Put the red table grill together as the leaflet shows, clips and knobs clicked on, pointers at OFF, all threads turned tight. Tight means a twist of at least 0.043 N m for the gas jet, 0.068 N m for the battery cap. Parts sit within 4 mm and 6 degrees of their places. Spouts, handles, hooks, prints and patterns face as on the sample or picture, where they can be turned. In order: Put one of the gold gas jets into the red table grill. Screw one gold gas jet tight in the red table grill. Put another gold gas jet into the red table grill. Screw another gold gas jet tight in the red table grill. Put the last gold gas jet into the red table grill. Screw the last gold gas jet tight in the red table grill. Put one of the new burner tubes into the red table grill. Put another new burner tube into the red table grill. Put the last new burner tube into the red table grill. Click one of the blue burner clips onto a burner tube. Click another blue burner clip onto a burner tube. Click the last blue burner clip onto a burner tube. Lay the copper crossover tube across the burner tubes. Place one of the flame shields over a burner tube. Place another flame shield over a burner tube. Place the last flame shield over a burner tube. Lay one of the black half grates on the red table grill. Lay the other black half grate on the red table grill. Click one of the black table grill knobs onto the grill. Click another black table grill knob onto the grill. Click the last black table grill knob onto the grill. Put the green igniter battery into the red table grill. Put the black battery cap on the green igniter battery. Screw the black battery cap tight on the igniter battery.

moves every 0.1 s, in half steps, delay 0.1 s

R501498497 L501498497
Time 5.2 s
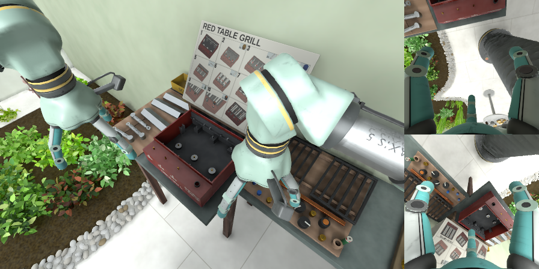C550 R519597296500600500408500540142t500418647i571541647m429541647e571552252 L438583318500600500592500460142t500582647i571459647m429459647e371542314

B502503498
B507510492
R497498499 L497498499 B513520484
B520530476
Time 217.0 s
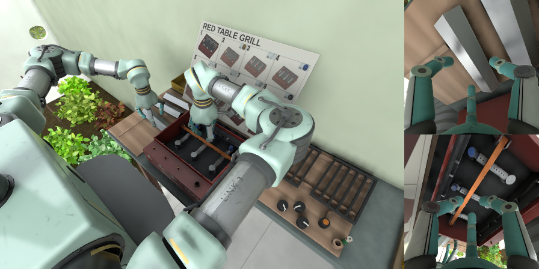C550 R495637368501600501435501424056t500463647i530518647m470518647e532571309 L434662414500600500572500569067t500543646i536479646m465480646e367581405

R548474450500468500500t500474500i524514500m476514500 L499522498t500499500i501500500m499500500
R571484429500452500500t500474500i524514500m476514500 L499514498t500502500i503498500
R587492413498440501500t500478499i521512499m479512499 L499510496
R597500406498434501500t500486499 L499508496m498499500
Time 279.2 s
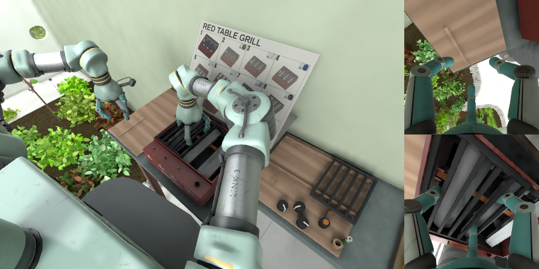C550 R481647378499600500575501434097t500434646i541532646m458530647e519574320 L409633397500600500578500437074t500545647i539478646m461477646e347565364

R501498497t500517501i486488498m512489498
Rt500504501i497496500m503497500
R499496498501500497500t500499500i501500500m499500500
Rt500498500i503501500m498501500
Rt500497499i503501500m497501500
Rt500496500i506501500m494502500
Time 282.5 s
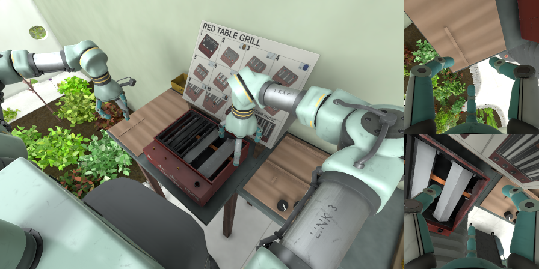C550 R529636347500600500574500432122t500431647i560535647m441535647e564561287 L409633397500600500578500437074t500545647i539478646m461477646e347565364

R625520428500502500500
R626524430500502500500
R627526433
R630528436500502500500
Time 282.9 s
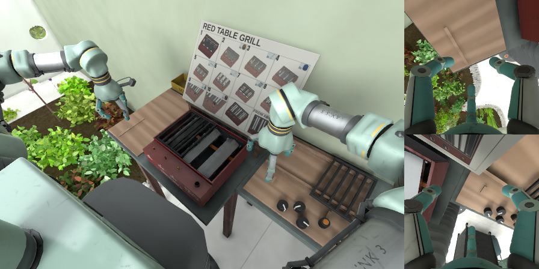C550 R552641335500600500573500431122t500431647i560535647m441535647e575564270 L409633397500600500578500437074t500545647i539478646m461477646e347565364

R632530442500504500500
R636532445
R636532452
R638532457499502498500
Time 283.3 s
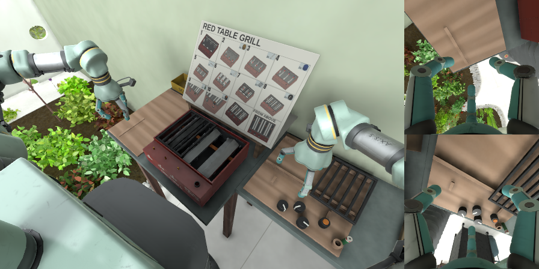C550 R573646326499600500572501430122t500431647i560535647m441535647e580568257 L409633397500600500578500437074t500545647i539478646m461477646e347565364

R639530467
R639528480499502498500
R628526490
R610524500
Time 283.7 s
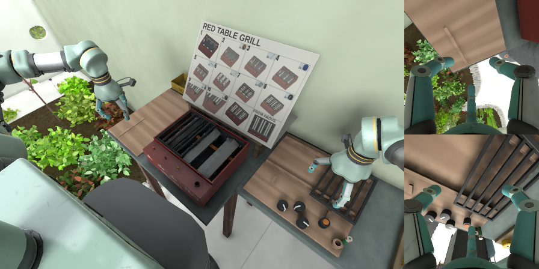C550 R598652321499600500571500429122t500431647i560535647m441535647e580573257 L409633397500600500578500437074t500545647i539478646m461477646e347565364

R582520504
R551514506
R524508502
R508502499
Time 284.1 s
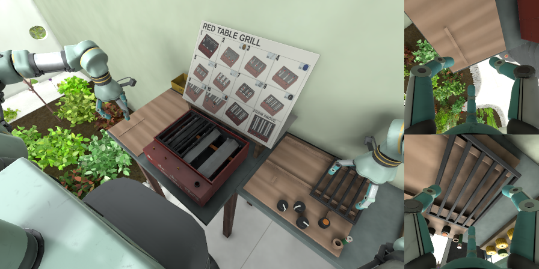C550 R612656322500600500571500429122t500431647i560535647m441535647e578577263 L409633397500600500578500437074t500545647i539478646m461477646e347565364

R501498497502502499500
hold
hold
hold
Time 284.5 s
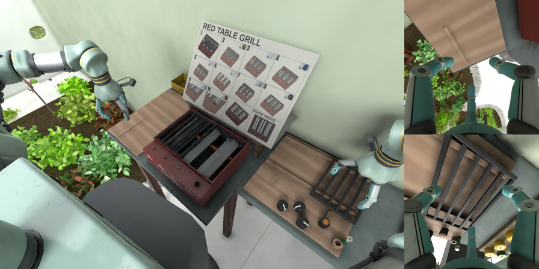C550 R613656322500600500570500429122t500431647i560535647m441535647e579577263 L409633397500600500578500437074t500545647i539478646m461477646e347565364

hold
hold
R497496499
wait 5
R499504498
R499508498
R497512499
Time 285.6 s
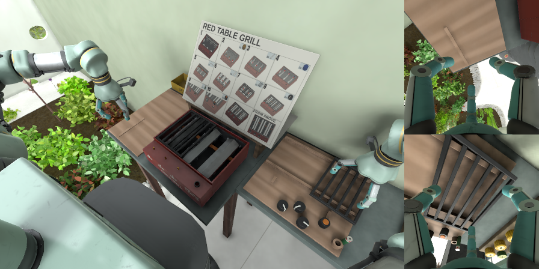C550 R613657323500600500570500429122t500431647i560535647m441535647e578578264 L409633397500600500578500437074t500545647i539478646m461477646e347565364

R497514499
R497520497
R499524496
R499524496
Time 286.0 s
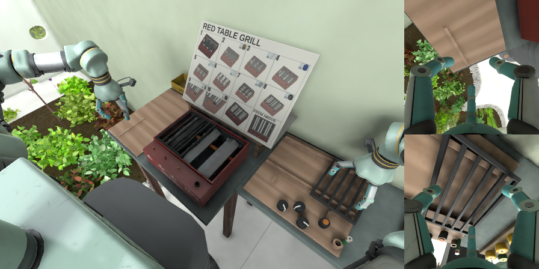C550 R613660323500600500570500429122t500431647i560535647m441535647e578580264 L409633397500600500578500437074t500545647i539478646m461477646e347565364

R499520498
R499514498
R499508498
R499506496
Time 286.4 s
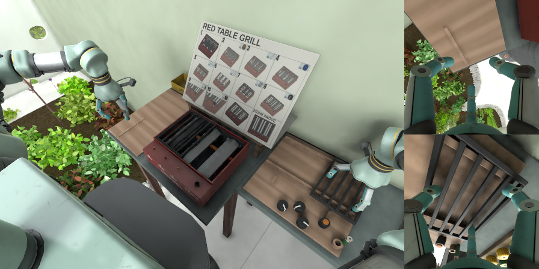C550 R613663323500600500570500429122t500431647i560535647m441535647e578582265 L409633397500600500578500437074t500545647i539478646m461477646e347565364

R497504497
hold
hold
R499498496
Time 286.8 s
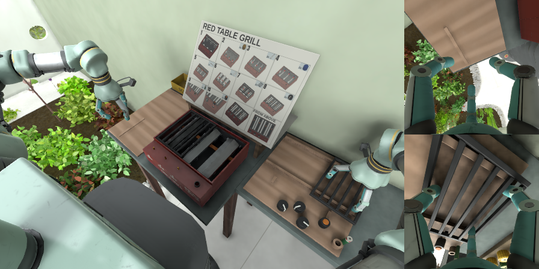C550 R613664323500600500570500429122t500431647i560535647m441535647e578583265 L409633397500600500578500437074t500545647i539478646m461477646e347565364

Rt500509500i493496500m507496500
Rt500513500i490494500m510494500
Rt500507500i490494500m510494500
Rt500498500i490493500m510493500
Ri490492500m510493500
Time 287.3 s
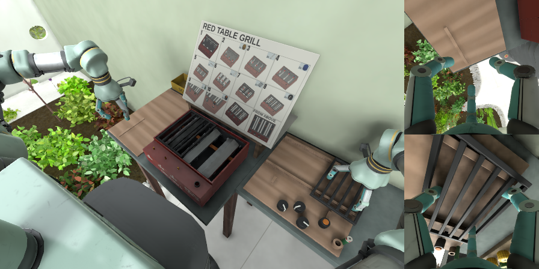C550 R613665323500600500570500429113t500434646i555533646m446533646e578583265 L409633397500600500578500437074t500545647i539478646m461477646e347565364

Ri490492500m510492500
Rt500507501i497497500m503497500
Rt500517502i489493500m512492500
Rt500525501i480488498m521486498
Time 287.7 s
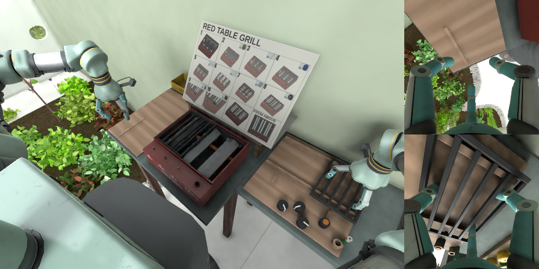C550 R613665323500600500570500429105t500431646i547529646m451531646e578583265 L409633397500600500578500437074t500545647i539478646m461477646e347565364

Rt500526501i476485497m525482497
Rm523483496
hold
hold
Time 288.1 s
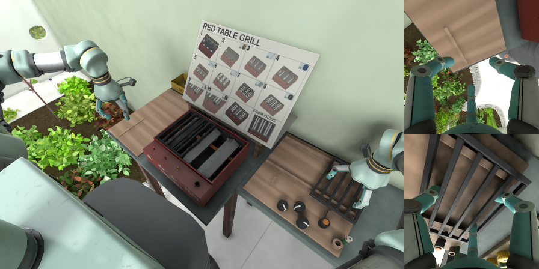C550 R613665323500600501570501429097t500432646i541529647m458530646e578583265 L409633397500600500578500437074t500545647i539478646m461477646e347565364

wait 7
R499492496
R499488496
R499484496
R497482497
R497480497
